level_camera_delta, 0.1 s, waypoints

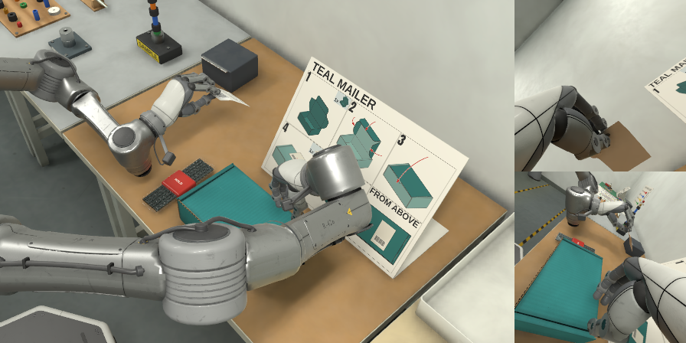R 59 895 719, 0 100 -1, -46 0 89, 30, tips 15 28 134, 25 74 135, 7 73 136, -12 74 131. L -108 866 1040, 66 39 65, -26 92 -28, 0, tips 18 -45 134, 25 -57 135, 7 -57 136, -11 -52 130. Base. Camera 1047, 0 74 67, 100 0 0

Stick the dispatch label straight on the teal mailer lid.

R500500500501500500501t500500500i500500500m500500500r500500500 L509497421498500503500t497488495i498509497m500504498r500500500
